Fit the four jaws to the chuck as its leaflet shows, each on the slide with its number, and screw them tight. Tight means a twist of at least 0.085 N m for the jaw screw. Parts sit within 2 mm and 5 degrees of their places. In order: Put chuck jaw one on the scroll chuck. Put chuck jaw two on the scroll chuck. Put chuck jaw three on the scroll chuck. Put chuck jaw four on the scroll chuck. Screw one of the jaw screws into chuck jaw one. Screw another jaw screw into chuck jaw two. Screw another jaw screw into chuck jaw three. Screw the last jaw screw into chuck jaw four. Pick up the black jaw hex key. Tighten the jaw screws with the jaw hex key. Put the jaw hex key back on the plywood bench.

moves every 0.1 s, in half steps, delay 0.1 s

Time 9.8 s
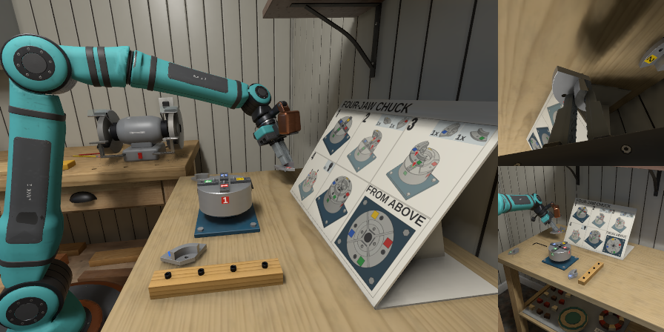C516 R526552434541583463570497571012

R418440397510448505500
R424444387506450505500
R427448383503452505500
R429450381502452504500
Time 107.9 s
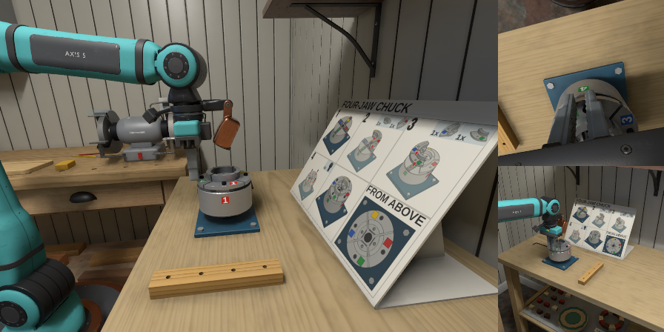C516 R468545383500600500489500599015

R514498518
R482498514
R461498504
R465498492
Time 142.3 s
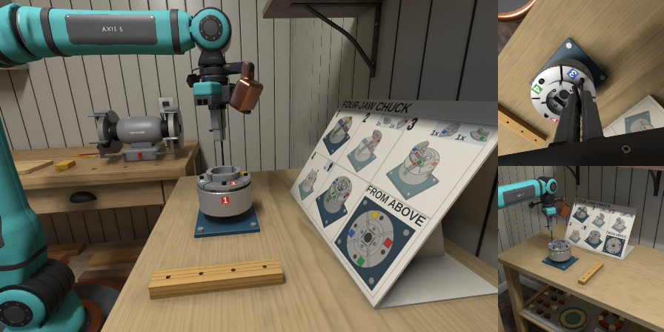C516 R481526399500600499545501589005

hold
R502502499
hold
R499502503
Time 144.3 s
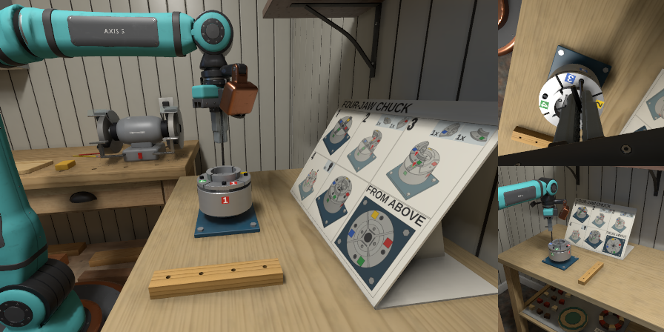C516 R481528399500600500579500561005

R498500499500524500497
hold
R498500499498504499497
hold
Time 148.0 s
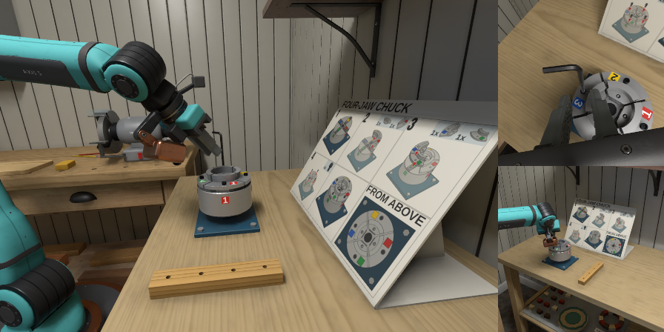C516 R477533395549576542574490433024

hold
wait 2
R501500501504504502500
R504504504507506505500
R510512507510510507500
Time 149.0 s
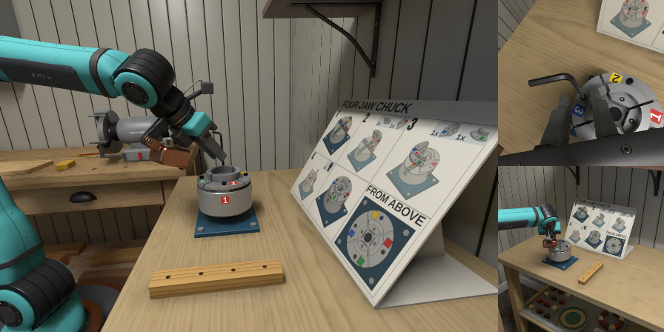C516 R480537397548576543569498427024

hold
hold
hold
R499498499501500499476
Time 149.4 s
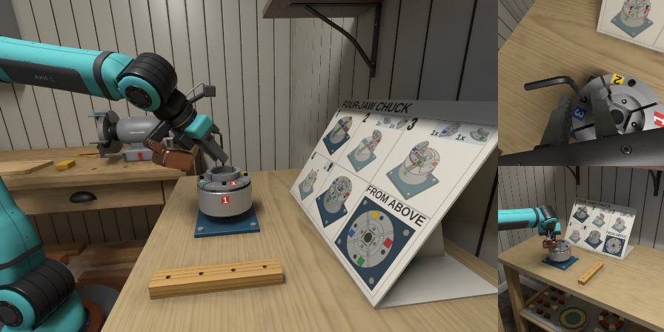C516 R481538397548576543569498427024

hold
hold
hold
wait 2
R497484500
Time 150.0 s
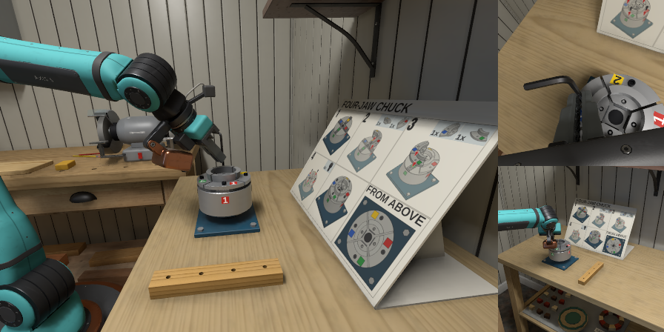C516 R481538397548576544569499427005

R497472503499500501500
R500460514490496502500
R505460530479490505500
R510476554463482509500
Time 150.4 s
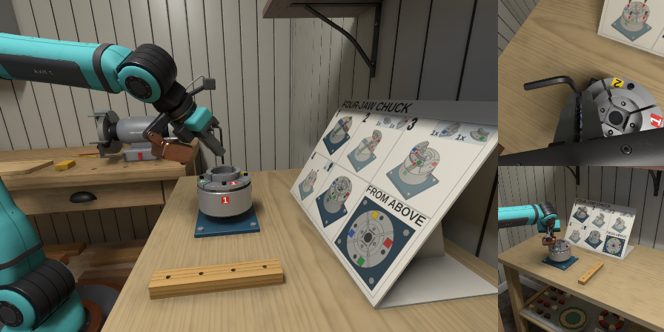C516 R481533399547578542570497428005

R513498572448476516500
R517522583436470519500
R521540582430468523500
R521554574428468524500
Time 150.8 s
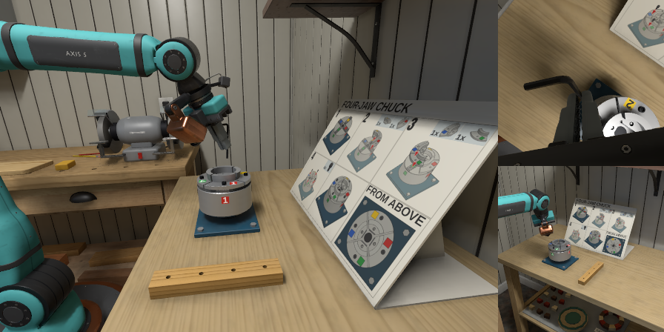C516 R484534411534592520581483443005

R522564567427470527500
R521570559426470527500
R524572553427470527500
R528568551425470528500
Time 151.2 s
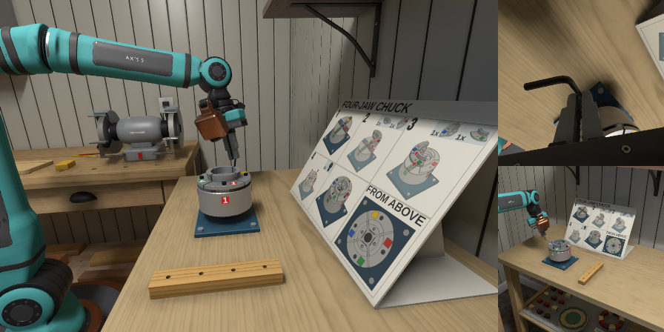C516 R488546423518597482592477469005

R532562551425470530500
R536552552427470530500
R537544551431470530500
R535540546442476526500
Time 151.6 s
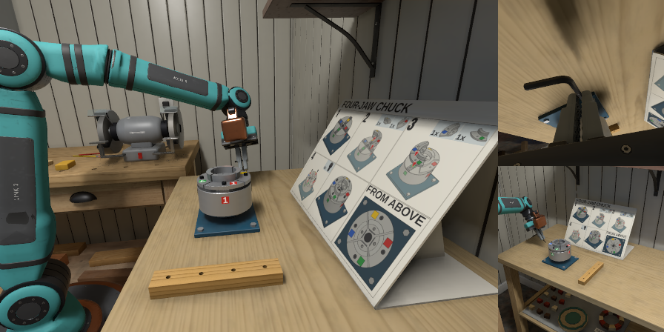C516 R494557432508582443599487496005

R530542538452480523500
R517546523472488513500
R507546508486494507500
R500536500
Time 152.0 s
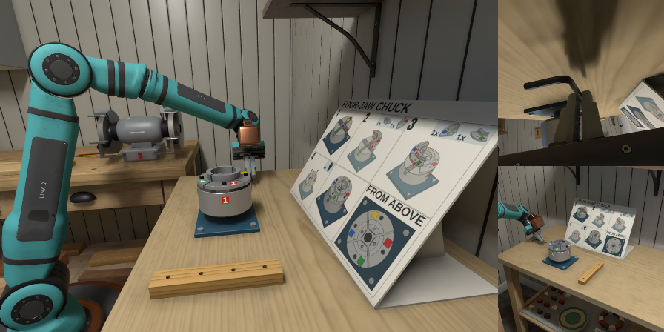C516 R499565438507564424600500509005

R498526498500500500500
R498514498
hold
hold
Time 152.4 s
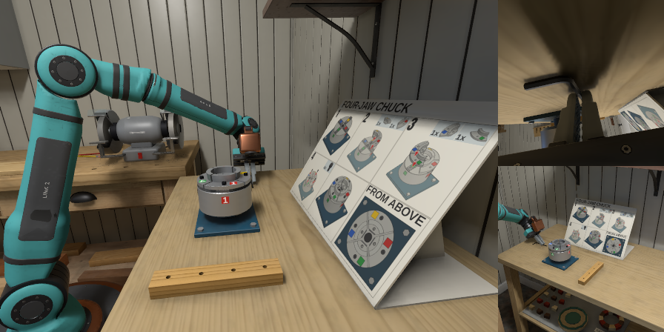C516 R499570438507564423600501509005

hold
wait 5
R498498496500500500519
hold
hold
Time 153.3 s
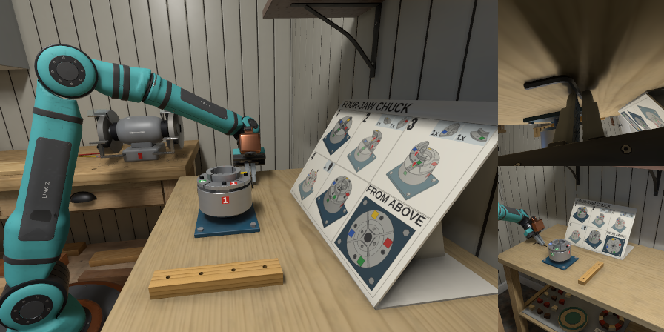C516 R499570438507564423600501509016

hold
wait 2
R498488498
R498474498
R498450498
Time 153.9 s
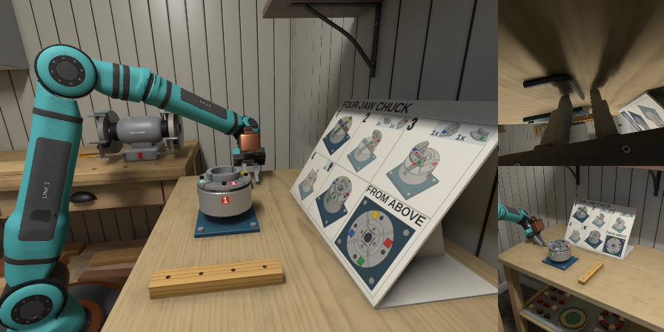C516 R499569438507564423600501509024

R496430498
R484410495
R471398489
R448402479
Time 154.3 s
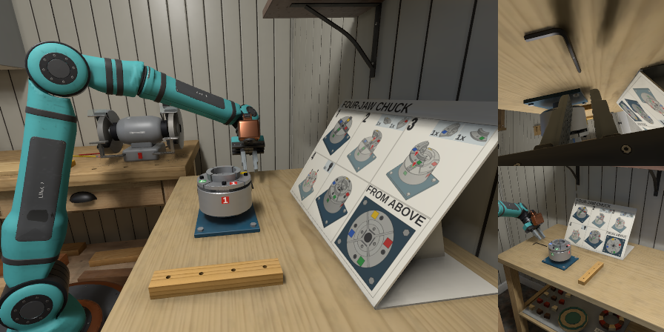C516 R498557438507564423600501509024

R432418474500500500506
R432438474
R440454476
R457468484
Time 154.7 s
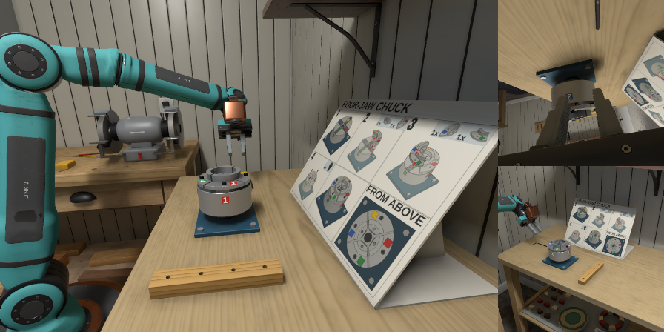C516 R487543434507564424600500509030

R471478489
R485486493
hold
hold
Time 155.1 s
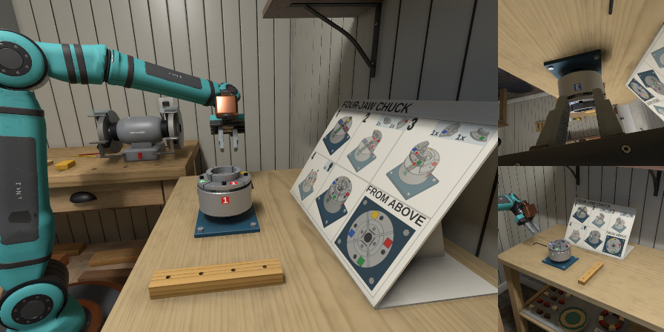C516 R483540432507564423600501509030

R498498498
hold
hold
hold
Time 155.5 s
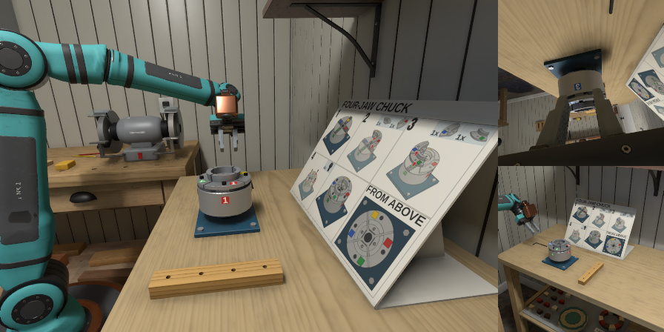C516 R483540432507564423600501509030

hold
hold
hold
hold
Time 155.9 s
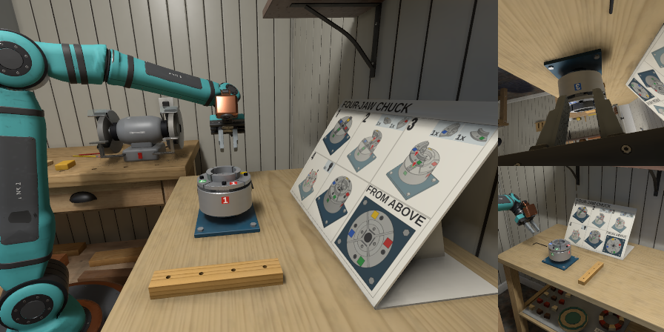C516 R483540432507564423600501509030

done
